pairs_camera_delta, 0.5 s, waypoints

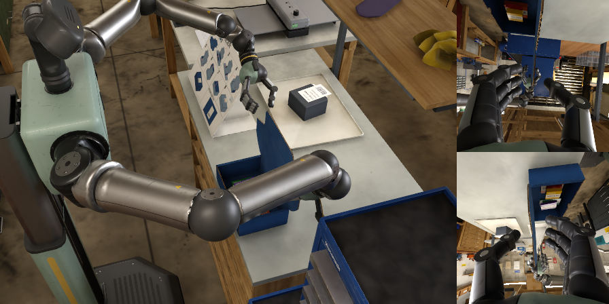R 200 95 1267, -18 10 98, -96 20 -20, 42, tips 0 -31 145, 23 29 146, 0 29 147, -23 29 147. L 108 -153 1447, 25 94 -25, 96 -20 21, 37, tips 0 28 145, 23 -26 146, 0 -27 147, -23 -26 146. Base. Camera 1225, -1 -70 -72

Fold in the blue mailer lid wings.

R: position x=+0 y=-2 z=+0 rotation rx=+0.7 ry=+0.2 rz=-0.7 grip=+1 thumb thumb_x=+0 thumb_y=+0 thumb_z=+0 index index_x=+0 index_y=+0 index_z=+0 middle middle_x=+0 middle_y=+0 middle_z=+0 ring ring_x=+0 ring_y=+0 ring_z=+0 | L: position x=+0 y=-1 z=-2 rotation rx=-0.7 ry=+1.5 rz=-0.4 grip=+1 thumb thumb_x=+0 thumb_y=+1 thumb_z=+0 index index_x=+0 index_y=+0 index_z=+0 middle middle_x=+0 middle_y=+0 middle_z=+0 ring ring_x=+0 ring_y=+0 ring_z=+0 | base forward=+0 left=+0 turn_left=+0.0
